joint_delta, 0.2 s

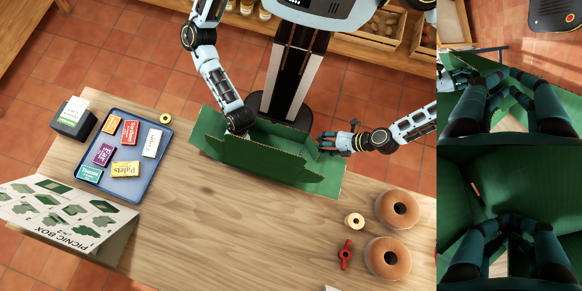R joints 25 21 -56 87 28 -83 -21, 424 -100 878, 8 -2 -100, 34 94 1, 0, tips 18 -4 129, 19 5 129, -19 6 130, -19 -6 130. L joints 45 67 -97 102 122 -29 -95, 323 179 910, 1 -69 -72, 0 72 -69, 0, tips 18 6 131, 19 -5 131, -19 -5 132, -19 6 132. Torso joints 889. Base. Camera 797 9 1960, -31 -15 -94, -35 94 -3

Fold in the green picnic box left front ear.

R497496494479494515496501t500522486i500466475m500466474r500534474 L643407384510282525803500t500490495i500516492m500516492r500484492 B500500500
